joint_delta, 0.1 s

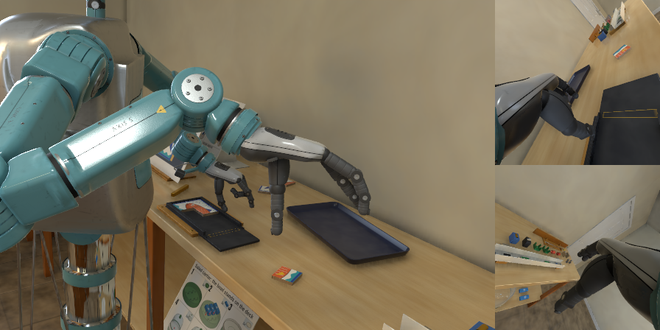R joints -21 61 39 134 36 -71 35, 411 -479 333, 36 -22 -91, 89 -21 40, 96, tips 15 -12 123, 21 106 124, 4 106 125. L joints 49 59 -102 126 -25 -55 90, 371 176 75, 34 -6 -94, -87 37 -33, 46, tips 15 -5 124, 15 -88 126, 6 -44 74. Torso joints 439. Base. Camera 245 -1034 572, 11 95 -29, 99 -10 7

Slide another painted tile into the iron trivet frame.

R500499500499500501500500t500500500i500500500 L464385553445510374594500t500500500i500500500m500500500 B500500500
